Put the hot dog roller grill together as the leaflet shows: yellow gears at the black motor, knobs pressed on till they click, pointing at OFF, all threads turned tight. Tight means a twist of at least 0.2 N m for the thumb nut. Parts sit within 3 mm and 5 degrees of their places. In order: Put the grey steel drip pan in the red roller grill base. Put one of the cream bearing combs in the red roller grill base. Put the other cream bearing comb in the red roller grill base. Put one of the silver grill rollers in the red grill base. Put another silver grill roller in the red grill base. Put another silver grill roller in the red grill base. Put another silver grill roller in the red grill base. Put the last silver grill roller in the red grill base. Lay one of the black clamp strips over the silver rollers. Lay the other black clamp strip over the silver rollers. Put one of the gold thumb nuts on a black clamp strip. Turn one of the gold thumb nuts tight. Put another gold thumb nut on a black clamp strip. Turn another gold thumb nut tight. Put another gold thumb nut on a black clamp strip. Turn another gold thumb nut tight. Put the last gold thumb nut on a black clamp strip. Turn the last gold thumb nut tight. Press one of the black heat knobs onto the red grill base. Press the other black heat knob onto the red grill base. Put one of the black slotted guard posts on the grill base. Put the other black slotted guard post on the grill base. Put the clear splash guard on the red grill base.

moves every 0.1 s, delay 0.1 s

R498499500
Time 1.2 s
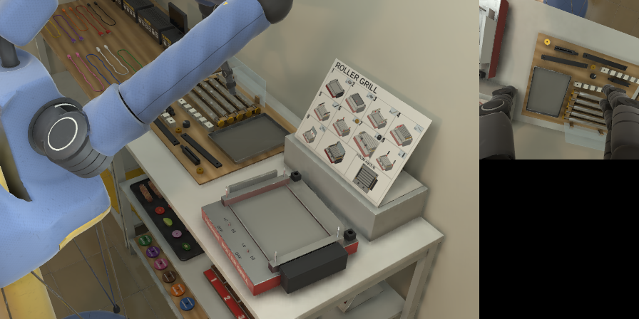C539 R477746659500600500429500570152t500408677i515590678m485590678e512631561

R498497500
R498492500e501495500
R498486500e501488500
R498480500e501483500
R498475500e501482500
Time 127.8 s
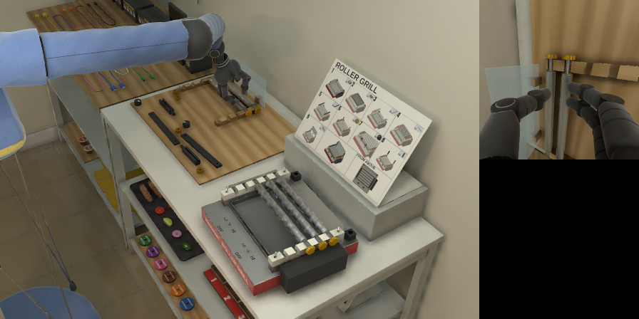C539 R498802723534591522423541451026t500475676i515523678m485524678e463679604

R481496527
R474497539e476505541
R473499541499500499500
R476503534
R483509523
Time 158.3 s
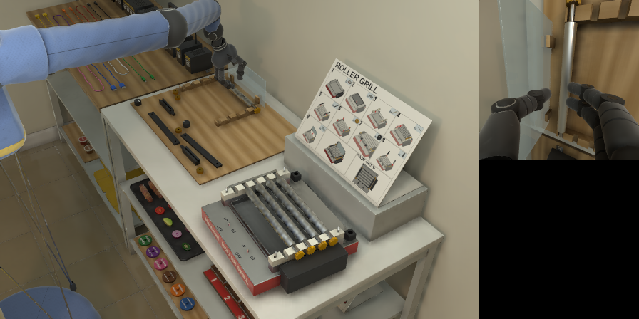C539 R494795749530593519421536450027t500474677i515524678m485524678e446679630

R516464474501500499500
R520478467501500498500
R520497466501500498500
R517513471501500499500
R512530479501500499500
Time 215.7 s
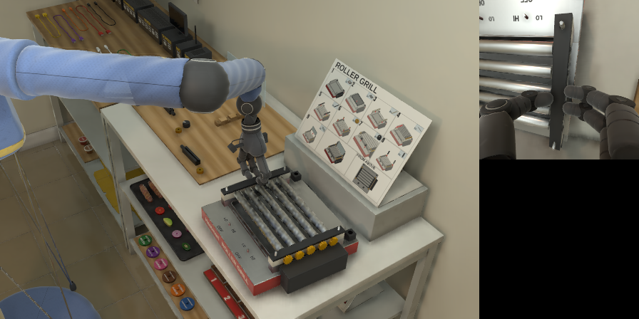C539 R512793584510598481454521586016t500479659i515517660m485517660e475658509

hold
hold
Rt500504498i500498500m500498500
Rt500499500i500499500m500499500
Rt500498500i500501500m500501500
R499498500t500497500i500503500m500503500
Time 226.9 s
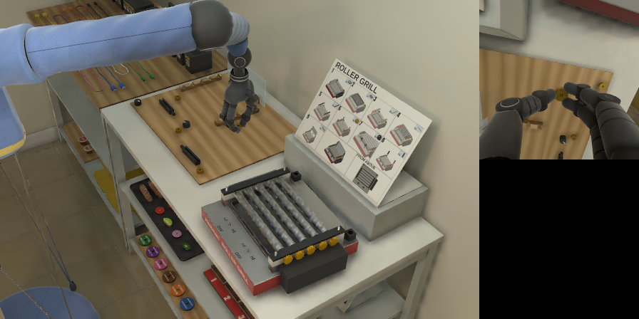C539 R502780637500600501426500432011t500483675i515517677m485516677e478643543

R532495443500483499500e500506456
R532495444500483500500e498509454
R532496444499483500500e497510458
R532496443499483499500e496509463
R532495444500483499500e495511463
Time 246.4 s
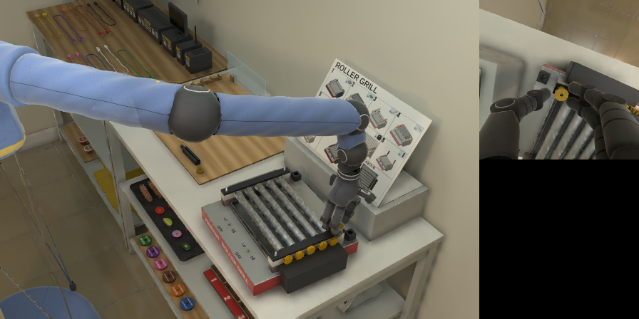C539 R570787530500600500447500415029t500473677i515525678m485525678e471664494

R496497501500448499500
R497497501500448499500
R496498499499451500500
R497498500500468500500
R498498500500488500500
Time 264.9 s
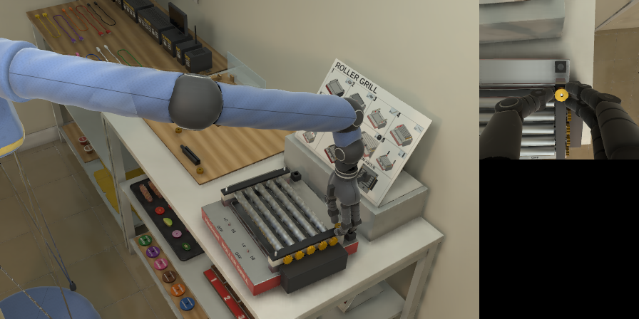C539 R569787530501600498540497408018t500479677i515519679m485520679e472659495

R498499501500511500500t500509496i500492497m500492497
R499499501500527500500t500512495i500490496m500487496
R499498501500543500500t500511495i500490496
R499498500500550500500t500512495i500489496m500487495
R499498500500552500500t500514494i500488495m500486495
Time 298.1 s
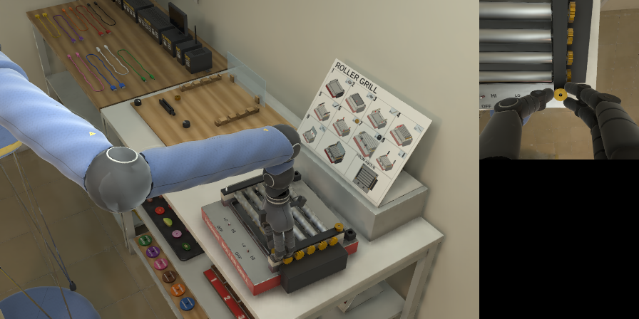C539 R522787506501600497530497405014t500481675i515518677m485518677e441668444

R500498501500547500500t500519492i500486495m500487495
R500497500500547500500i500486495m500487495
R500497500500547500500i500485494
R500498499500548500500
R499497499500548500500t500517493i500486495
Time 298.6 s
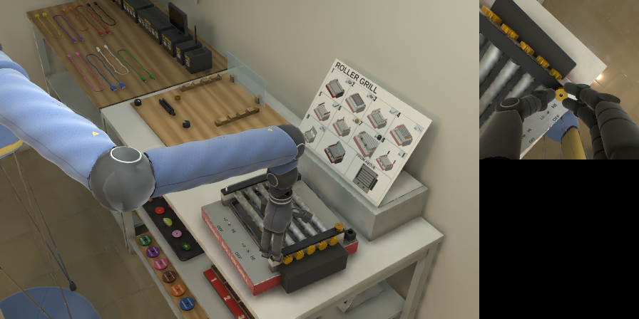C539 R523787506498600498445497417012t500482675i515517677m485517677e442669446

R499497499500548500500
R499498499500548500500
R499498499500548500500t500516493i500488495m500489496
R498498499500547500500e502499501
R498497499500547500500t500515494i500488496
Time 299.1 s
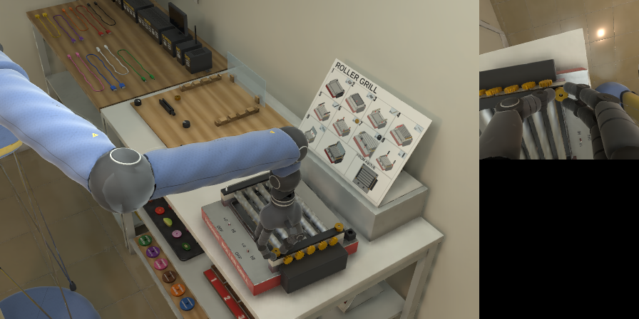C539 R524787505497600500400497492012t500482675i515517677m485516677e442669445

R498497499500548500500m500490497
R498498499500548500500
R497498499500548500500
R497498499500548500500t500514494i500489496
R497498499500548500500m500491496
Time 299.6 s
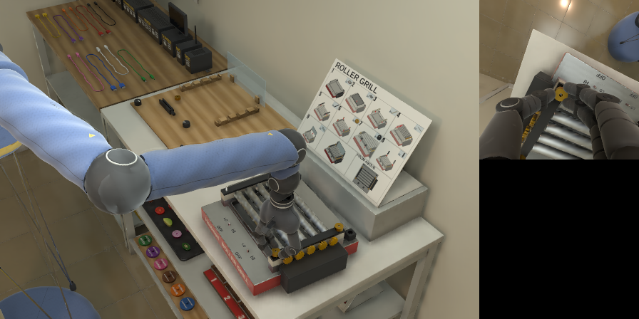C539 R523787504498600502432498573012t500482675i515517677m485517677e440668443

R497498499500548500500t500513494i500490496
R497498500501547500500t500513495m500491497
R497498500501546500500
R497498500500546500500
R497498501500546500500
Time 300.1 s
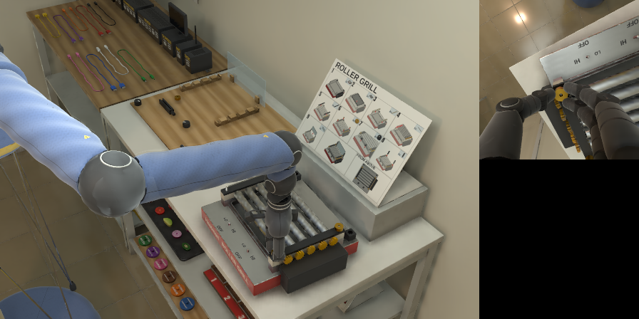C539 R523787504501600503514497599012t500482675i515517677m485517677e438668441

R497498501500545500500
R497498501501545500500
R497498501501546500500t500512495
R497498502500546500500
R498498502500546501500
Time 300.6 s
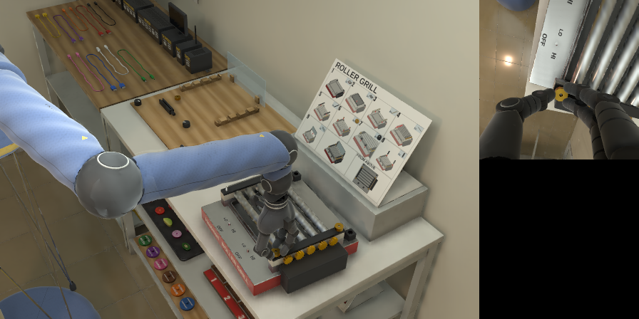C539 R522787504503600501584497554012t500482675i515517677m485517677e438668441

R498498502500546500500e505500504
R498498502500546500500
R498498502500546500500
R499498502501546500500
R499498502501547500500
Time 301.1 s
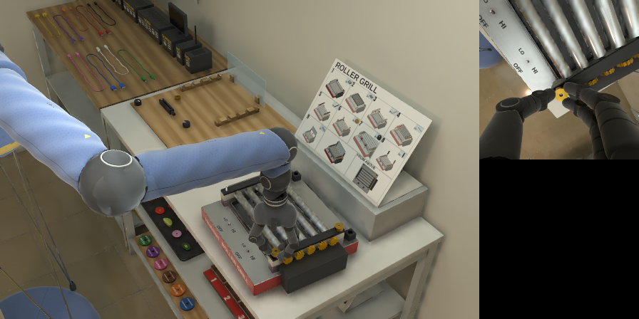C539 R522787505503600499595497470012t500482675i515517677m485517677e439668442

R499498502500540500500
R499498501500522500500
hold
hold
hold
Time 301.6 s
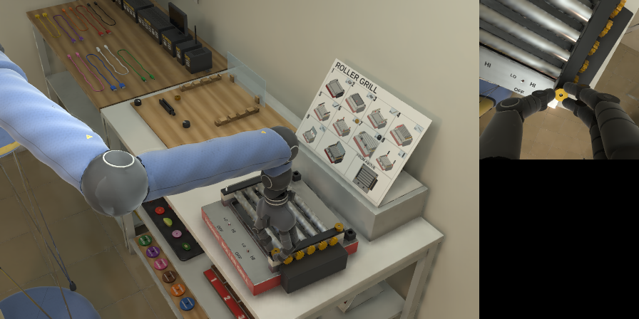C539 R522787505502600498578497438012t500482675i515517677m485517677e439668443

hold
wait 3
R499497499501500501500t500507497i500494498m500495498
R499497499502499502500t500501500i500499500m500499500
R499497499501494502500t500499500i500501500m500501500
R498497500500487501500t500498500i500503500m500503500
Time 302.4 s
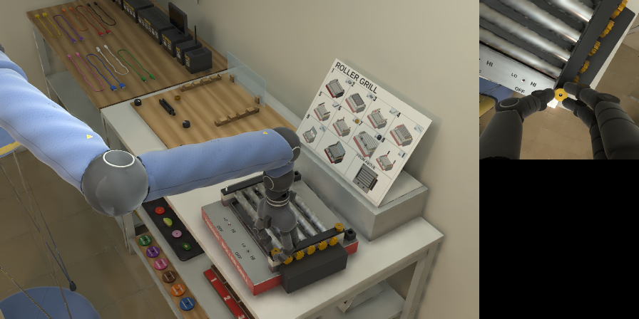C539 R522787505500600500581500441015t500480676i515518678m485517677e440668443

R498498500500473500500t500498499i500504500m500504500
R498498499500459499500t500496500i500505500m500506500
R498498499500453499500t500495500i500505500m500506500
R498498499500453500500
R498498500500453500500i500502500
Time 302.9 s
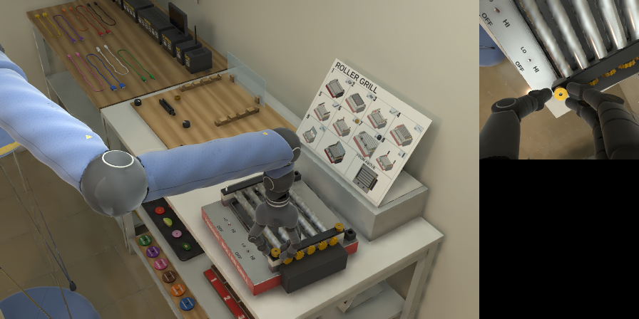C539 R522787504500600500600500508027t500474676i515524678m485524677e439668442

R499498500500452500500
R499498499500452500500
R499498499500453499500
R499498499500453499500
R499498499499452500500
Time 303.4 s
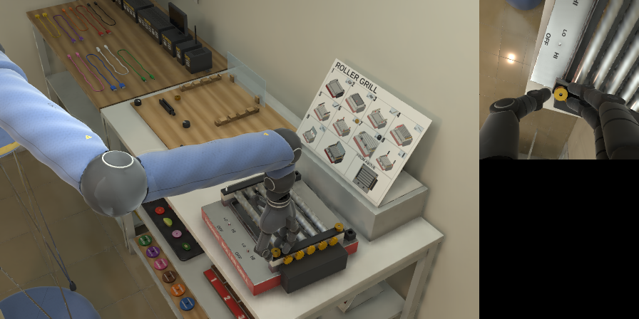C539 R522787504500600500556499583029t500474676i515525678m485525677e439668442

R499498500499452500500m500500501
R500498501500453500500t500500501
R500498500500453499500
R500498500500453499500
R500498501500453500500e505499504
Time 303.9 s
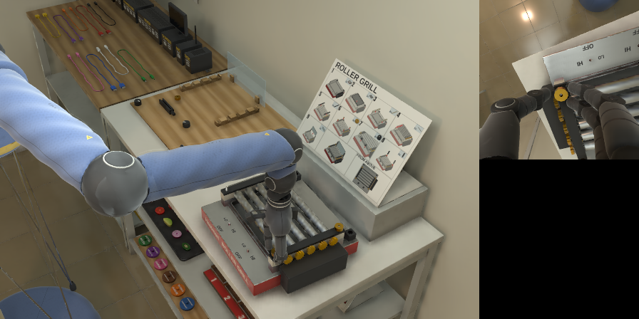C539 R523787504500600500470500595029t500473677i515525678m485525678e439669443

R500498502500452500500
R500497502500449499500
R499499500499451499500
R499498500500453499500
R499498501500453500500
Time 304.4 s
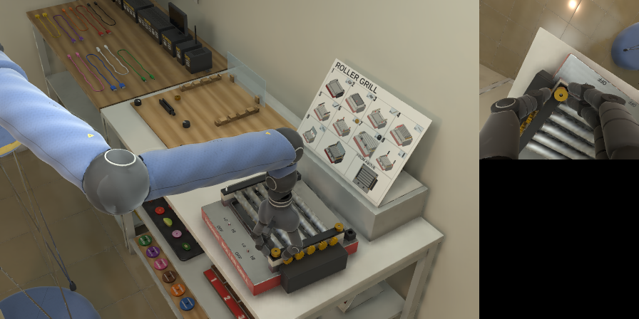C539 R523787504500600500406500535029t500474677i515525678m485525678e440668443

R498498501500453500500
R498498502500453500500
R498498502500452499500
R498498502500452499500
R497498501500453499500
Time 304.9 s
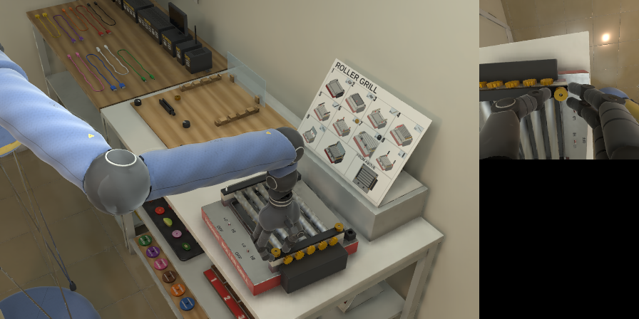C539 R523787505500600500414500449029t500474677i515525678m485525678e440668443

R497498501500453500500
R498498501499453500500
R498498501500453499500
R497498501500452499500
R497498500500452500500
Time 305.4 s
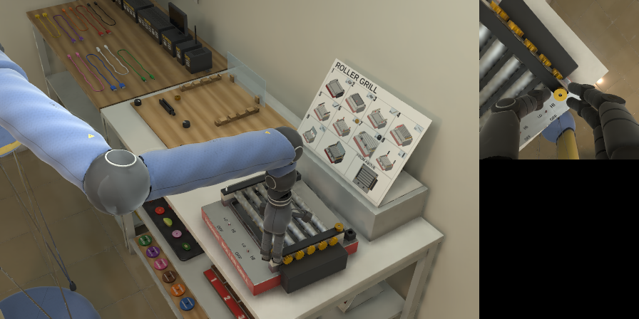C539 R523787505500600500487500401029t500474677i515525678m485525678e440668443

R497498501500453500500
R497498501500454500500
R497498500500469500500
R498498500500487500500
hold
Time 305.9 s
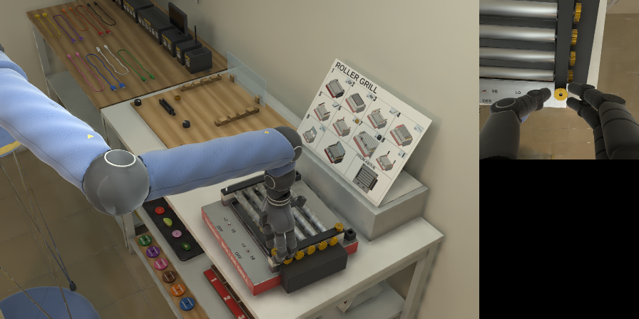C539 R522787505500600500549500413029t500474677i515525678m485525678e440669443

hold
R498499500498501499500t500503500i500498500m500497500e504499503
R498499501497501498500t500506500i500495500m500494500
hold
R498499500499501499500t500506500i500495500m500494500
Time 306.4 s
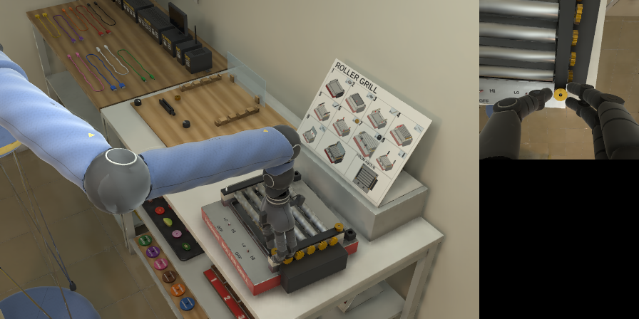C539 R522787506502600497548497412020t500478677i515521678m485521678e440668444

R498499499500504500500i500495500m500495500
R498498500500510500500t500504498i500498499m500497498
R499498500500525500500t500511495i500493497m500492496
R500499501500540500500t500516493i500490496m500489495
R500498501500547500500t500513495i500492497m500491497
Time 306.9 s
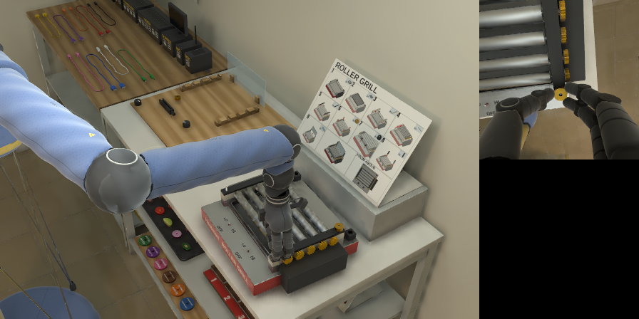C539 R522787506501600497514497401015t500481676i515518677m485517677e441669444

R500497500500548500500t500516493i500490496m500489496
R500498499500548500500
R500498499500548500500i500489496
R500497499500548500500
R500497498500548500500
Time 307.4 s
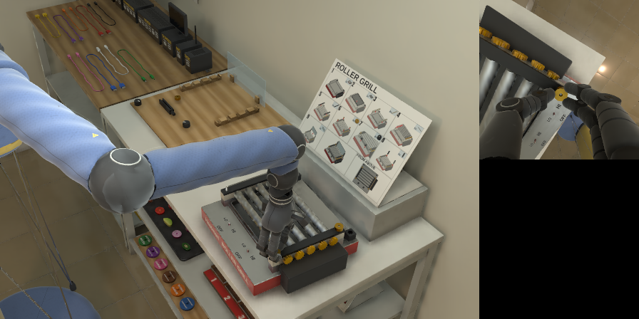C539 R523787506498600498431497428014t500481676i515518677m485517677e442670445

R499498498500548500500
R499498498500547500500
R499497498500547500500e502497501
R498497498500548500500
R498497498500550500500
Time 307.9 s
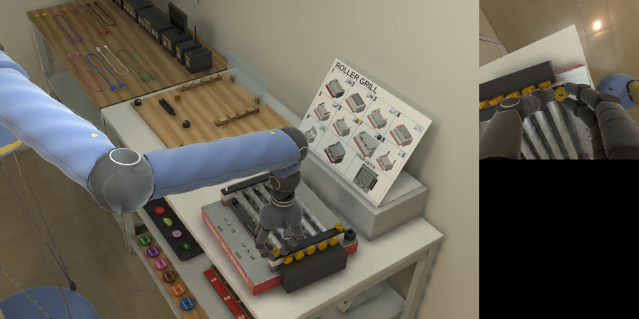C539 R524787505497600500400497509014t500481676i515518677m485517677e441669445

R498498498500549500500
R497498498500548500500
R497497498500548500500
R497497498500548500500
R497497499500547500500
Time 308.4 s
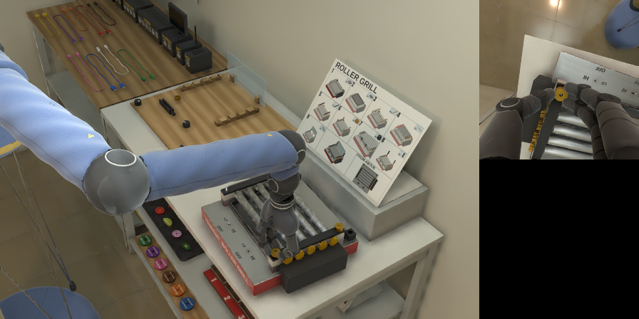C539 R523787504499600502439497579014t500482676i515518677m485517677e440668443

R497497499500547500500
R496497500501547500500t500516494m500488496
R496498500501546500500i500488496
R497497500500545500500
R497497501500545500500t500515494i500489496
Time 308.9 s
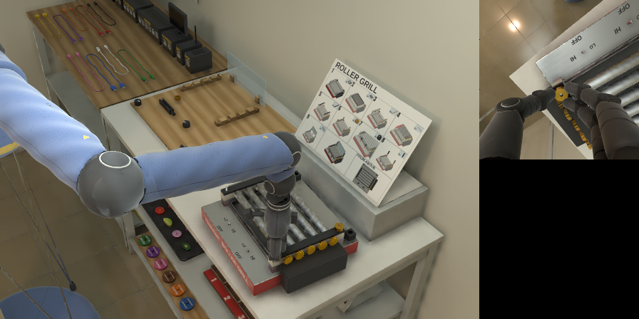C539 R522787504501600503530497595013t500482676i515519677m485518678e438668441

R497498501500546500500
R497498501500546501500t500513494i500489496m500489496
R497498501500546501500i500490496m500490496
R498498502500546500500t500513495
R498498502500546500500
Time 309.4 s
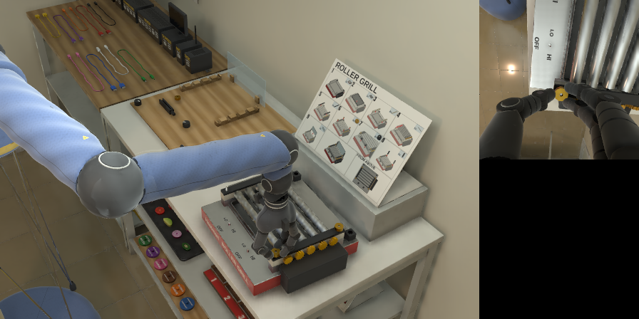C539 R522787504503600501592497538013t500482676i515518677m485517677e438668441

R498497502500545500500
R498498502500545500500
R499498502500546500500
R499498501500547500500e505500504
R499498501500541500500
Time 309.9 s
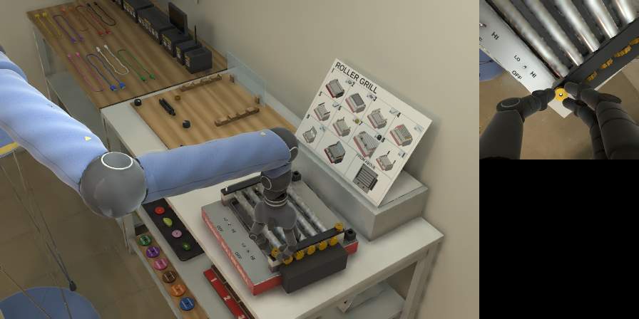C539 R522787505502600498590497457014t500482676i515518677m485517677e439669442

R499498501500525499500
R499498500500508499500
hold
hold
R499497500501500501500t500508497i500494498m500494498
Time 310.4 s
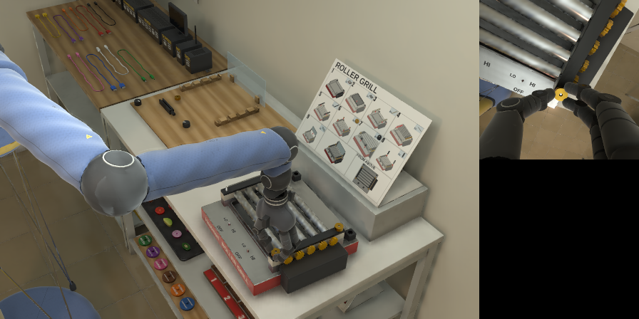C539 R522787505503600498578497438014t500482676i515518677m485517677e439668443

R499496500502499502500t500501500i500499500m500499500
R499496500501494502500t500499500i500501500m500501500
R498497500500486501500t500498500i500502500m500503500
R498497500500472500500t500497500i500504500m500504500
R498497499500460500500t500495500i500505500m500505500
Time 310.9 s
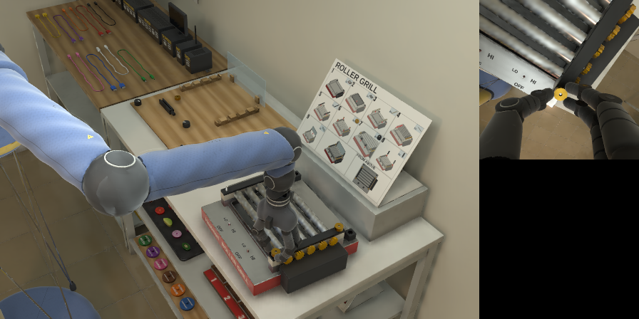C539 R522787505500600500590500457019t500479677i515521677m485520678e440669443

R498498499500454500500m500504500
R498499499500452500500m500503500
R499499499500452499500
R499498499500453499500t500499500
R498498499500453500500
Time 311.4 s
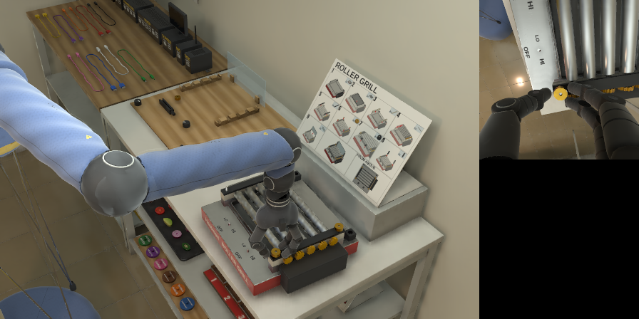C539 R522787504501600500594500535027t500474677i515525678m485524678e439668442

R498498499500452500500
R499498500500452500500
R500498500500453500500m500501501
R500498500500453499500
R500498500500453499500m500501500
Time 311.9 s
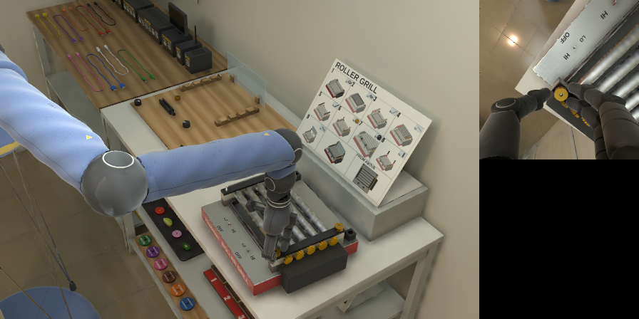C539 R522787504500600500523500597029t500474677i515525678m485525678e439669442

R500498500499453499500
R500498501499452500500
R499498501500452500500e504500503
R499498501500453500500
R500497501500452499500
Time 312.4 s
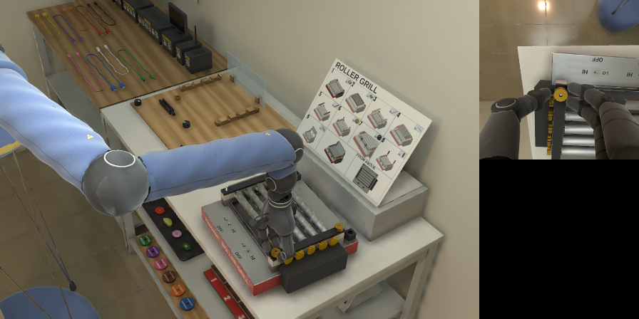C539 R523787504500600500438500579029t500474677i515525678m485525678e440668443

R499499501500452499500
R499499501500453499500
R499498501499453500500
R499498501499452500500
R498498502500452500500
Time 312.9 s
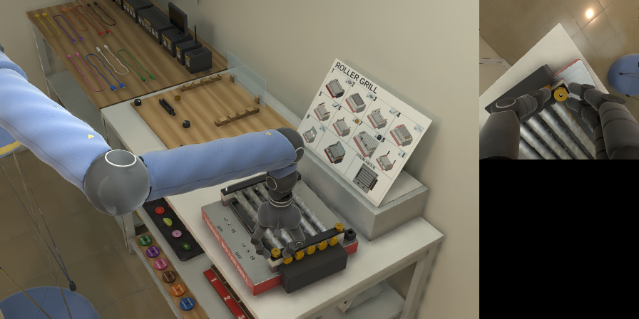C539 R523787505500600499400500500029t500474677i515525678m485525678e440669444

R498498502500453499500
R498498502500453499500
R498498501500453500500
R497498501500453500500
R497498501500452500500e503498502
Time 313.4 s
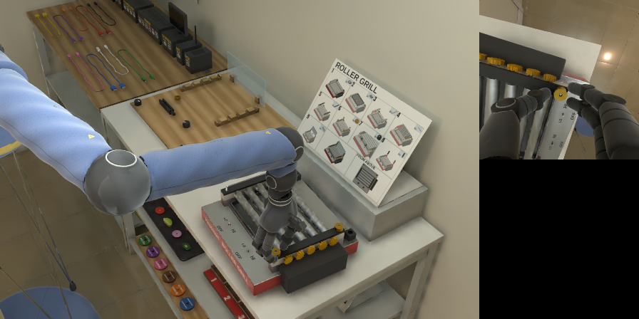C539 R523787505500600500437500422029t500474677i515525678m485525678e440669444

R497498501500452500500
R498497501500452499500
R497499500500453499500
R497498500500453500500
R497498500500454500500
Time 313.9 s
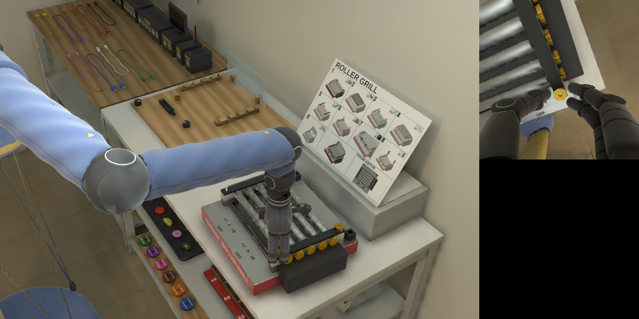C539 R523787505500600500522500402029t500474677i515525678m485525678e440668443

R497498500500468500500
R498498500500487500500
hold
hold
R498499501499501499500t500503499i500499500m500498500
R498499501497501498500t500506499i500496500m500496500
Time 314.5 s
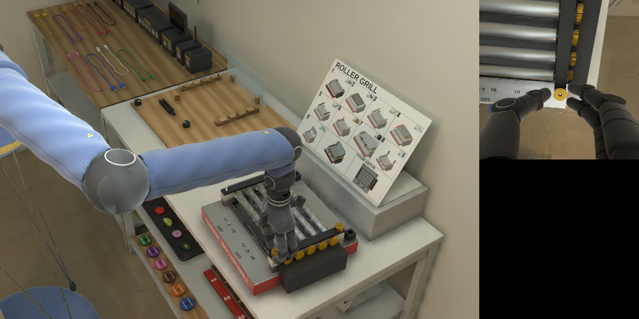C539 R522787505500600500549500413029t500474677i515525678m485525678e440668443

Rt500505500
R498498501499501500500t500504500i500496500m500496500
R498498500500504500500t500504500i500496500m500496500
R499498500500510500500m500496500
R499498500500525500500t500499500i500496500m500496500
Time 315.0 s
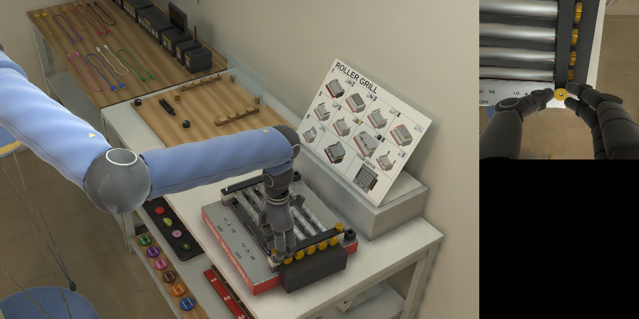C539 R522787506501600497544497410017t500480677i515520678m485520678e441668444

R500499501500540500500t500504498i500499499m500498499
R500499501500547500500t500510496i500495498m500494498
R500498500500548500500t500517493i500491496m500490496
R500498500500548500500t500517493i500489496m500489495
R500498499500548500500m500488495
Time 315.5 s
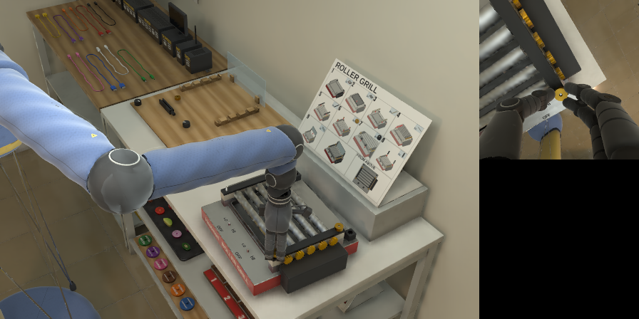C539 R523787506499600497469497405013t500482676i515517677m485517677e442670445

R500498499500547500500m500489496e504501504
R499498498500547500500
R499497498500548500500t500515494
R499497498500548500500
R498498498500548500500
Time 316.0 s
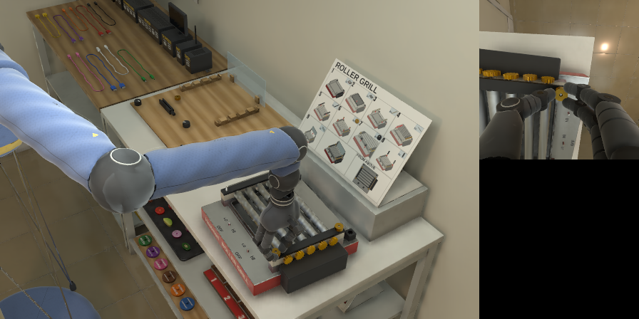C539 R524787505497600499406497465012t500482676i515517677m485517677e442670445

R498498498500548500500
R498498498500547500500
R498498498500547500500
R497497498500548500500
R497498498500548500500
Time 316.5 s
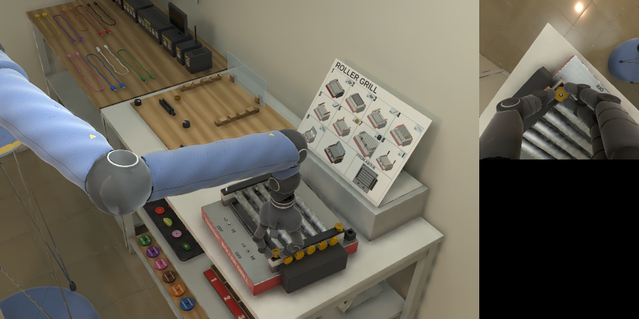C539 R524787504498600501415498552012t500483676i515517677m485517677e440669443

R497498499500548501500t500514494i500491497m500490496
R497497499500548500500
R496498499500547500500t500513495
R496498500501546500500
R497498500501546500500
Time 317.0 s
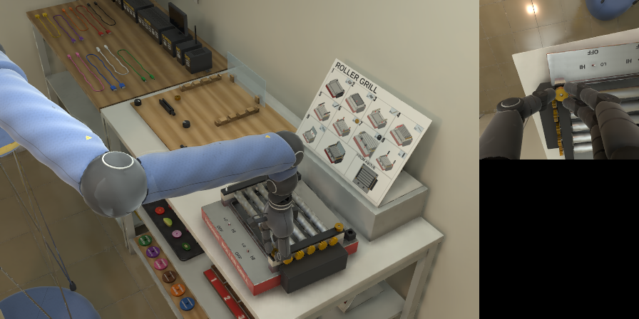C539 R523787504500600503487497599012t500483676i515517677m485517677e438668441

R497498500500546500500
R497498501500546500500
R497498501500546500500
R497498501500546500500
R498498501500545500500e503499502
